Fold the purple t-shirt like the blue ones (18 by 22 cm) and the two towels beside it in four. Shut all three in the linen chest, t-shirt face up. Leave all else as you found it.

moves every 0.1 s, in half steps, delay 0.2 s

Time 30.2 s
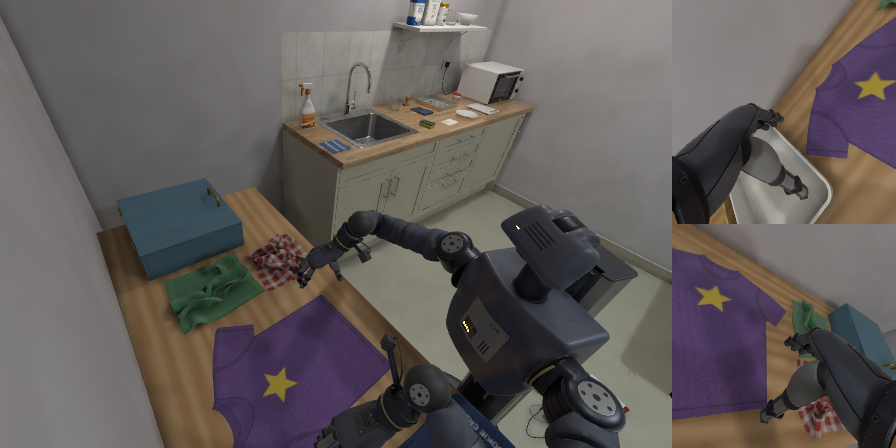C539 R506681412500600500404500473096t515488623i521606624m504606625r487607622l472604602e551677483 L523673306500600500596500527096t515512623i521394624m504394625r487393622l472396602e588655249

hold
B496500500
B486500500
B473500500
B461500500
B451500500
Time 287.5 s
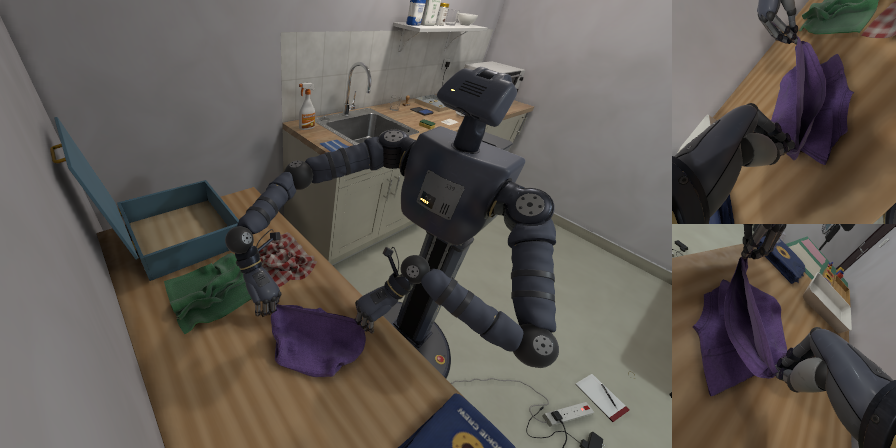C539 R471689392501600498568498427000t514546623i522550625m505546625r487547622l472549609e482629479 L540689385500600500593500536000t513449622i522449626m504451625r488453621l472451609e630652348

R500456487501504502500 L501456473500506500500
R501454489501504502500 L500454476500506500500
R501452492501506502500 L501452480500506500500
R499450496501506502500 L501450483500504500500
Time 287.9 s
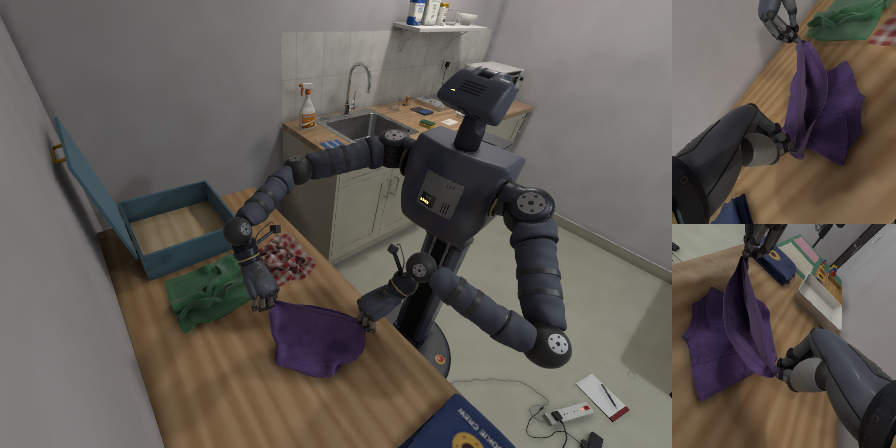C539 R470680389501600499565499424000t514546623i522550626m505546625r487547622l472549609e482624478 L540680379500600500595500532000t513449622i522449626m504451625r488453621l472451609e631646345

R500448500500506500500e493468504 L502448490500504500500
R501448502500506500500 L503448495500506500500
R503448503500506500500 L506448495500506500500
R504448505500504500500 L506448495500506500500
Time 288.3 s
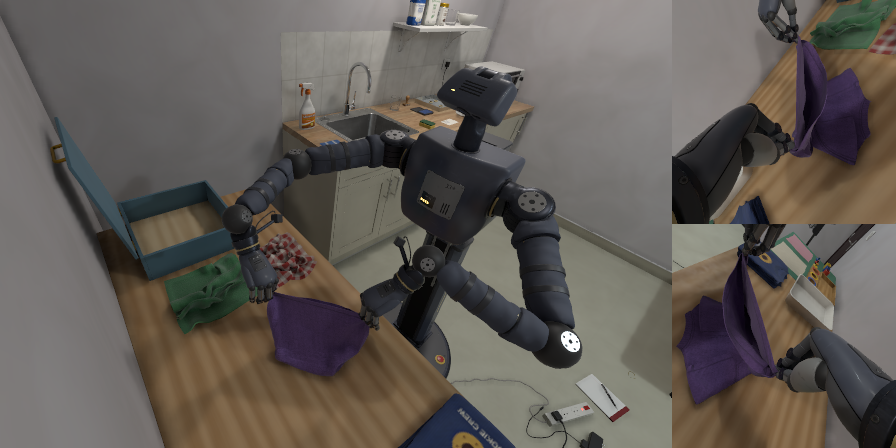C539 R471670388500600500562500422000t514546623i522550626m505546625r487547622l472549609e481619478 L540670376500600500596500529000t513449622i522449626m504451625r488453621l472451609e631642343

R505448509500504500500 L505448496500506500500e496468490
R506448510500506500500 L503450497
R508450512 L503448497500504500500
R506450513502504499500 L503448500500506500500
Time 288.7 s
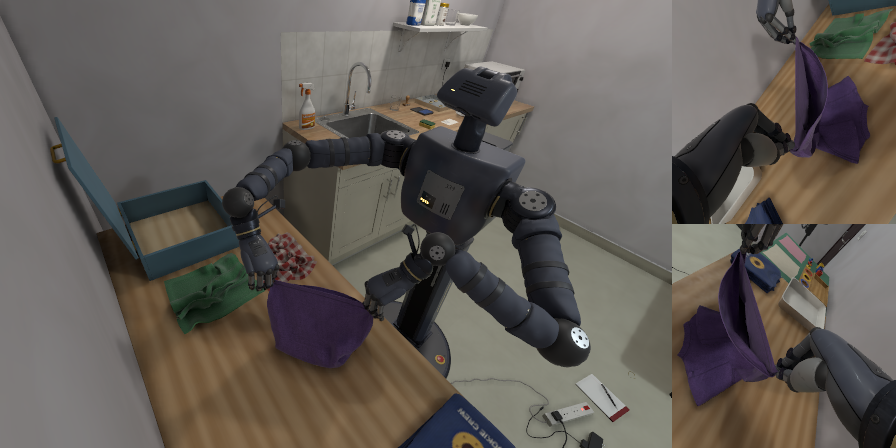C539 R471657390500600500559500419000t514546623i522550626m505546625r487547622l472549609e479612482 L541657375500600500597500524000t513449622i522449626m504451625r488453621l472451609e630634340

R508450512502506499500 L504450499500506500500
R510450512500506500500 L503452500500504500500
R510450515500506500500e498472523 L504452502502504499500
R510450518500506500500 L505450503502506499500
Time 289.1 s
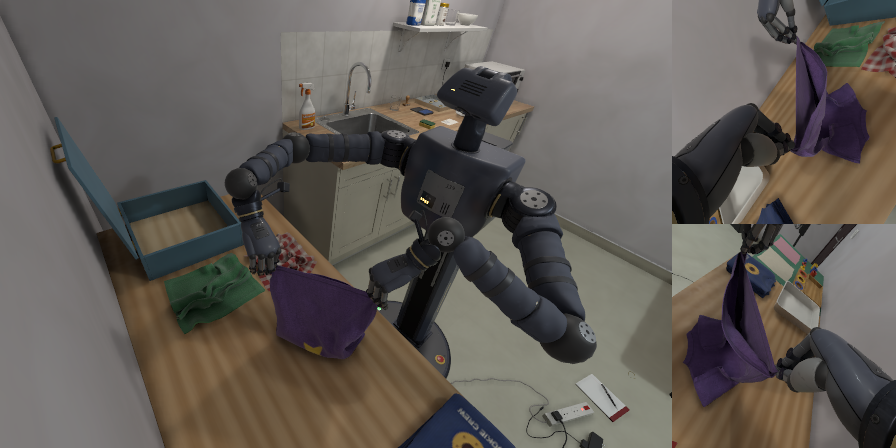C539 R473647392500600500556500417000t514546623i522550626m505546625r487547622l472549609e479609485 L542647374499600500598501520000t513449622i522449626m504451625r488453621l472451609e629630339

R511452519500506500500 L507452505500508500500
R513454521500506500500 L509454508500508500500
R514456522500506500500 L513456509500506500500
R515456527500506500500 L515456511500506500500
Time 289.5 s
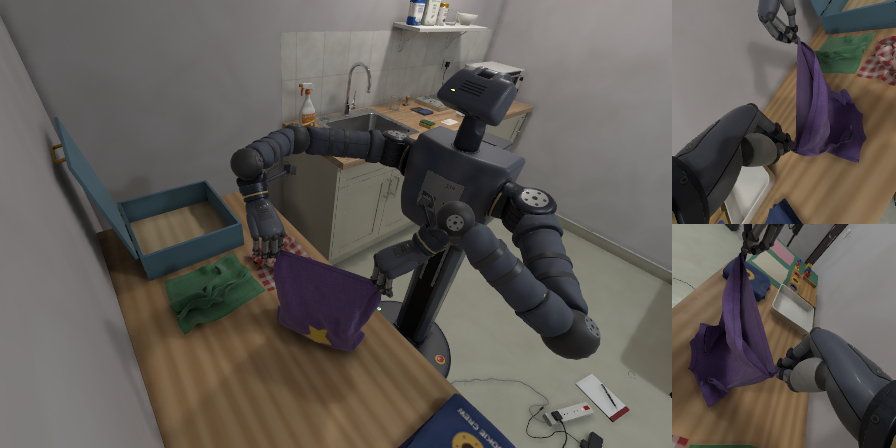C539 R475636396500600500552500415000t514546623i522550626m505546625r487547622l472549609e478603489 L543636375500600500599500516000t513449622i522449626m504451625r488453621l472451609e627625339

R516458528500506500500 L516458512500506500500
R518460530502508499500 L516460512500506500500
R521460527500508497500t507538475e502480530 L516460512499508498500
R522460526499506498500e503478531 L515460511499508498500
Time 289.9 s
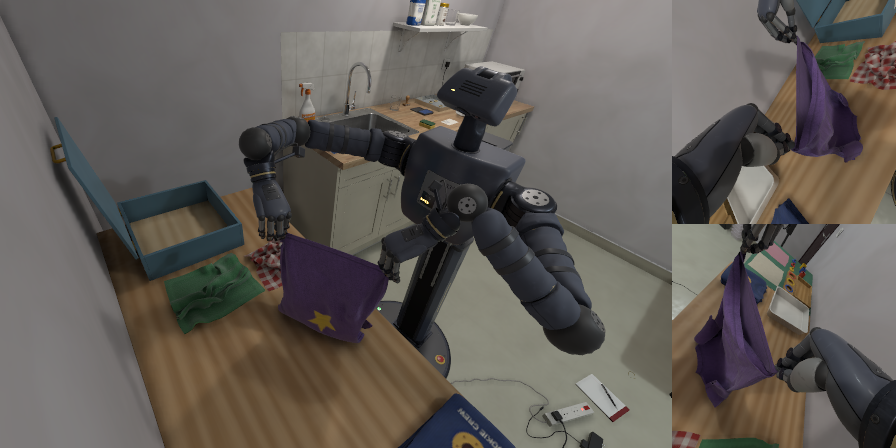C539 R478627401499600500548500412000t514547623i522550626m505547625r487547622l472549609e478600496 L546626377500600500599500512000t513449622i522449626m504451625r488453621l472451609e625620338

R524462527500506500500 L512460511500506500500
R525462526500508500500 L511462506500506500500
R528460523500510500500 L510462502500510500500
R530462522502514499500 L510462499502514499500
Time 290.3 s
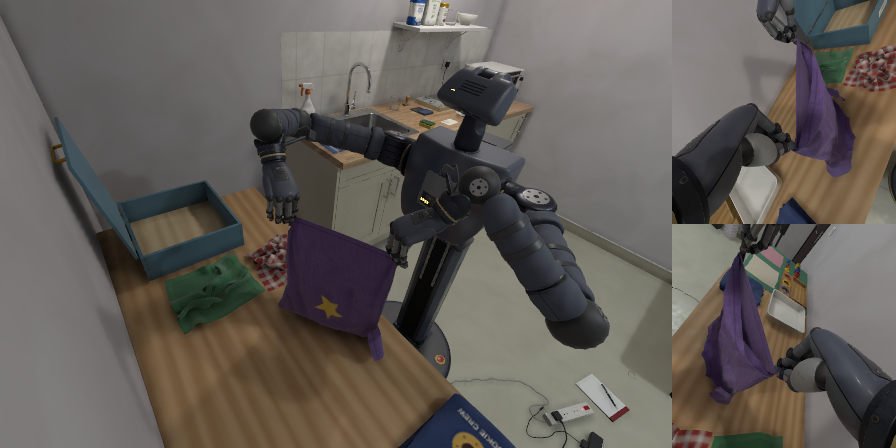C539 R483618407500600500543500410000t514547623i522550626m505547625r487547622l472549609e479595502 L549618380500600500600500506000t513449622i522449626m504451625r488453621l472451609e624615338

R531462521502516499500 L510462496502516499500
R531462521500514500500 L512464492500516500500
R532464522500514500500 L514464488500516500500
R534466521500516500500 L515466487500516500500
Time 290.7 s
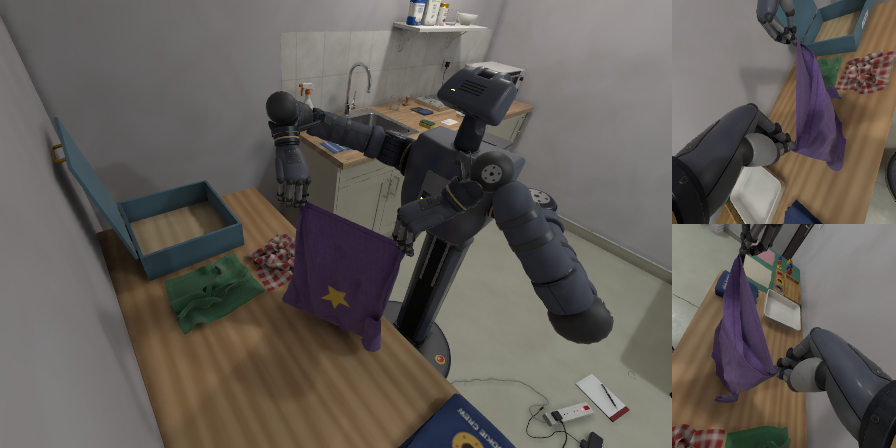C539 R490609413500600500533500406000t514547623i522550626m505547625r487547622l472549609e480592507 L551609380500600500600500496000t513449622i522449626m504451625r488453621l472451609e623611338

R535470522500516500500 L517468486500516500500
R538472523500516500500e510478521 L517472486500516500500
R541476523500516500500e511476522 L515478484500516500500e514492498
R544482523502518499500 L515484484500518500500e521488497
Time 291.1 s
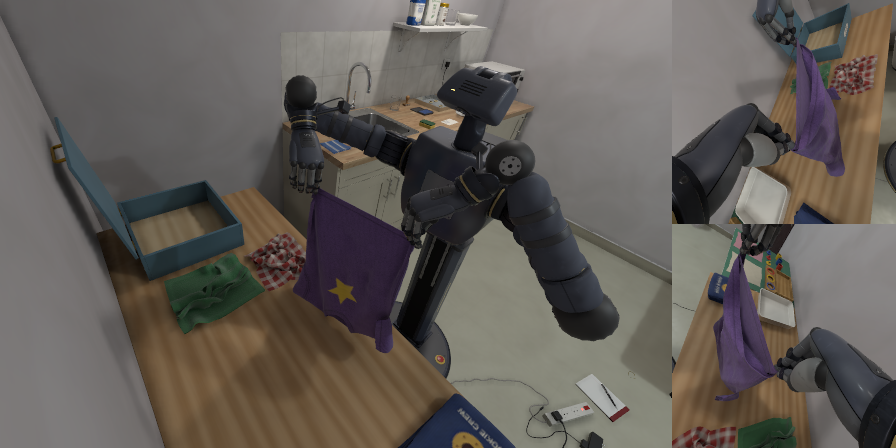C539 R497602417500600500522500402000t514547623i522550626m505547625r487547622l472549609e481588511 L554602377500600500599500484000t513449622i522449626m504451625r488453621l472451609e624608338

R545486522502520499500 L517486486500520500500e529486496
R547488520500518500500 L515488487500518500500i497522488e521492497
R544490517500516500500 L512492487500516500500t503499499i499503499m500502499r500498500l500499500
R537494513500514500500 L509494489500514500500r500496500l501496500
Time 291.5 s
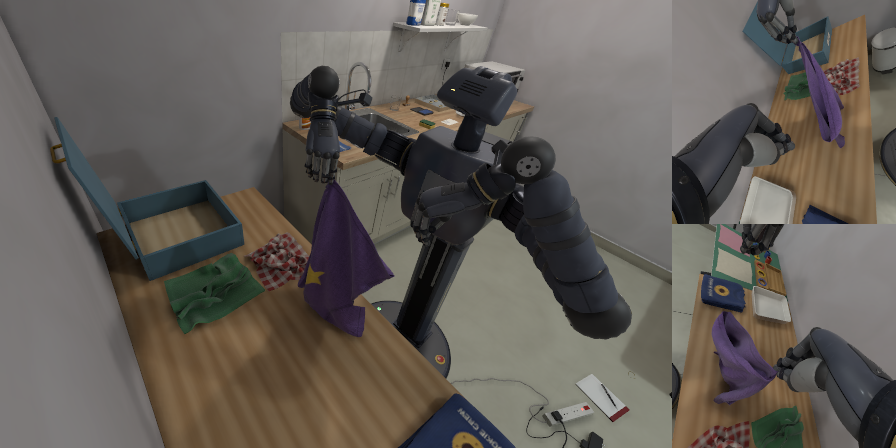C539 R507598422500600500508500400000t514547623i522550626m505547625r487547622l472549609e484583516 L558598374500600500595500470000t513449622i521451625m504450625r488453621l472451609e628606337

R528498508500510500500 L508498491500510500500t503498499i499504498
R519498507500508500500 L506500495500508500500t503492496i498508496m501503498l500497500
R511498504 L503500497t503489494i499509496
Lt503487493m500504498
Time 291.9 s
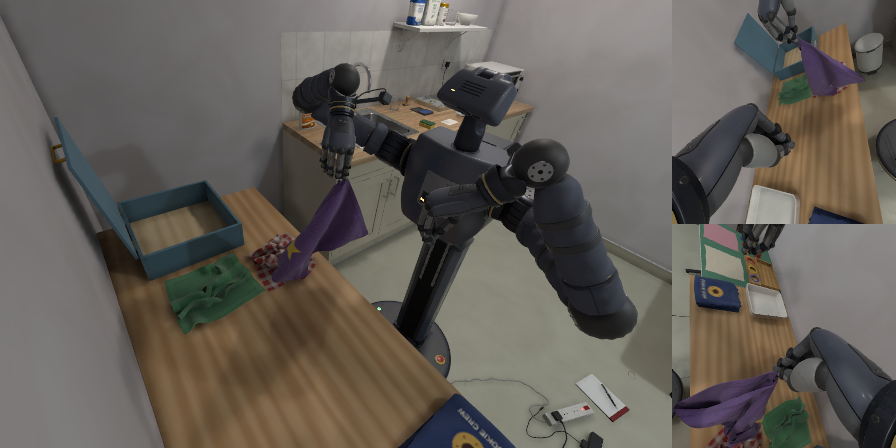C539 R515596426500600500498500400000t514547623i522550626m505547625r487547622l472549609e485580517 L560596371500600500592500460000t513451623i522449626m503450625r488450621l473448609e630606337

hold
Lt501496497i500504499m499502500
Lt500505501i500499501m500499501
Lt500504500i500499501
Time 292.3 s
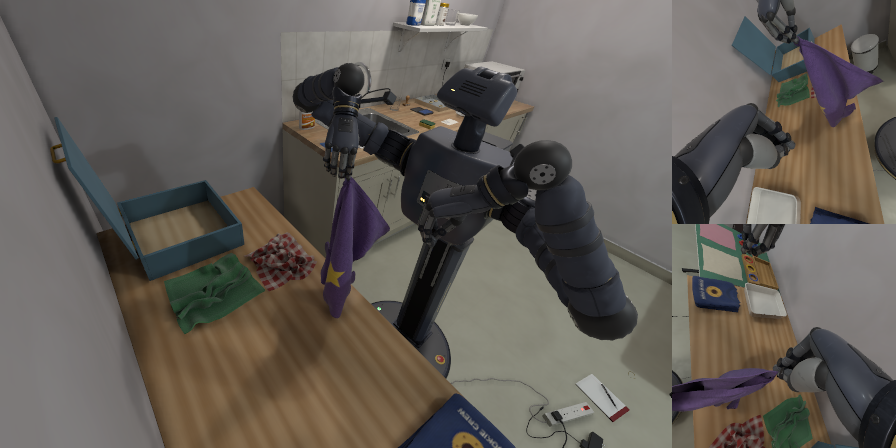C539 R516596426500600500496500400000t514547623i522550626m505547625r487547622l472549609e485580517 L561596371500600500591500458000t513450621i522451625m503450625r488449621l472447609e630606337

R500500500 Lt500503500i500499500
hold
Lt500502500
hold
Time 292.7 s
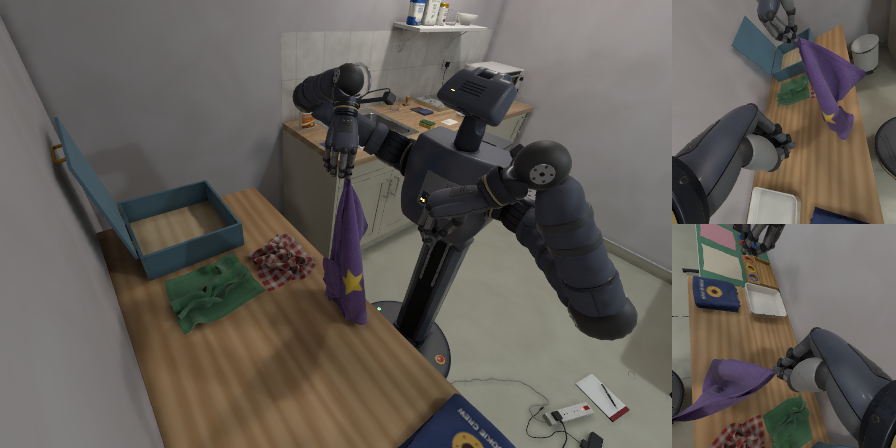C539 R516596426500600500496500400000t514547623i522550626m505547625r487547622l472549609e485580517 L561596371500600500591500458000t513453621i523450626m503450625r488449621l472447609e630606337

Lt500501500i501497501
Lt500501500
Lt500501500
Li501497501
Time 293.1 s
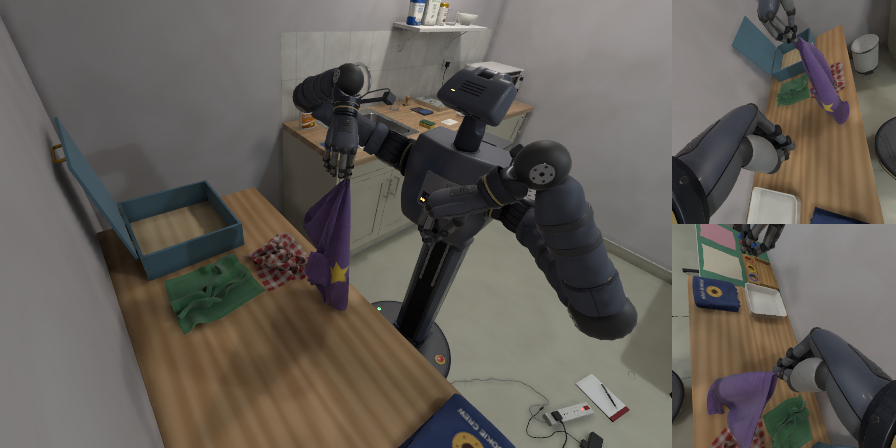C539 R516596426500600500496500400000t514547623i522550626m505547625r487547622l472549609e485580517 L560596371500600500591500458000t512455621i523452625m503449626r488449621l472447609e630606337

hold
hold
hold
hold
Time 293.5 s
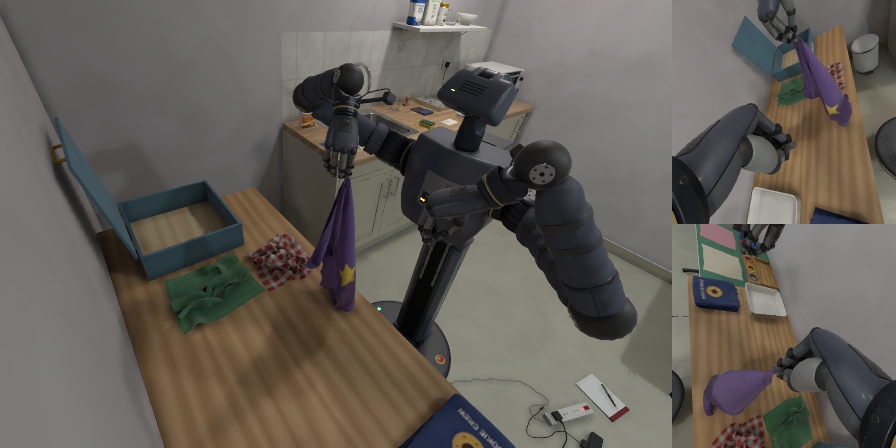C539 R516596426500600500496500400000t514547623i522550626m505547625r487547622l472549609e485580517 L560596371500600500591500458000t513455621i524449626m503449626r488449621l472447609e630606337

hold
Li500501500
hold
Lm500501500
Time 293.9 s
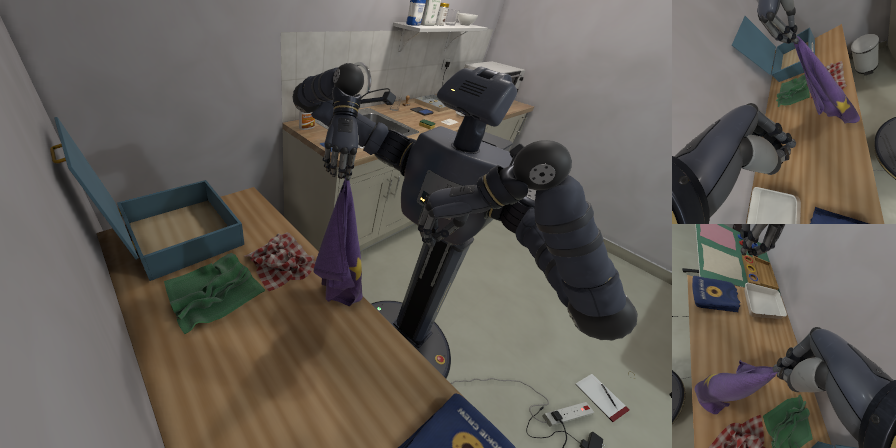C539 R516596426500600500496500400000t514547623i522550626m505547625r487547622l472549609e485580517 L560596371500600500591500458000t513455621i524448626m503449626r488449621l472447609e630606337

Lt499500501
Li499501500
hold
hold
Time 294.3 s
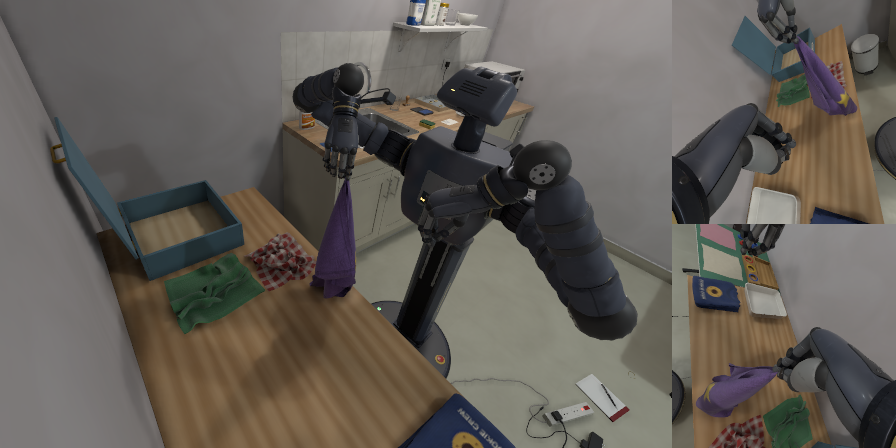C539 R516596426500600500496500400000t514548623i522550626m505547625r487547622l472549609e485580517 L560596371500600500591500458000t513455621i524449626m503449626r488449621l472447609e630606337

Lt499500500
Lt499499500
hold
Lm501501499
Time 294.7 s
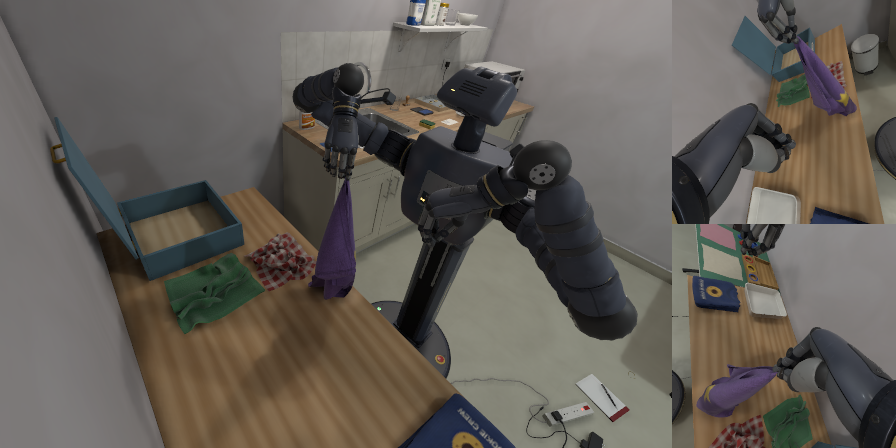C539 R516596426500600500496500400000t514548623i522550626m505547625r487547622l472549609e485580517 L560596371500600500591500458000t512455622i523450626m503449626r488449621l472447609e630606337

hold
hold
hold
hold
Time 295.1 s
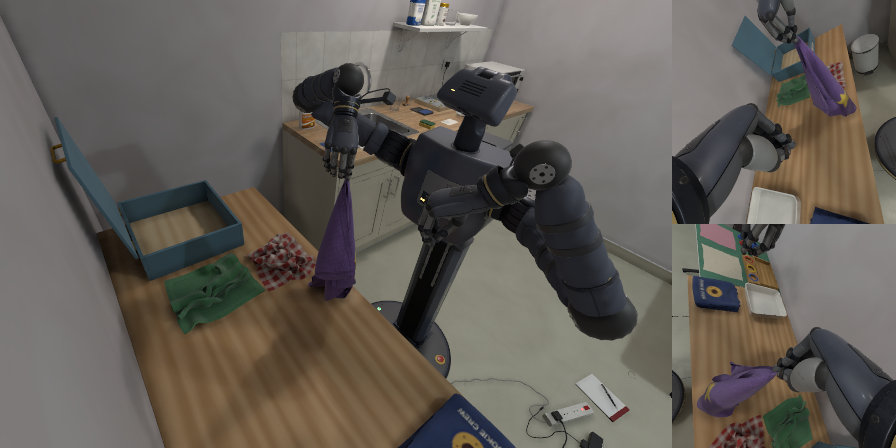C539 R516596426500600500496500400000t514548623i522550626m505547625r487547622l472549609e485580517 L560596371500600500591500458000t512455622i523450626m503449626r488449621l472447609e630606337

hold
Li499501499
Lm500501499
hold
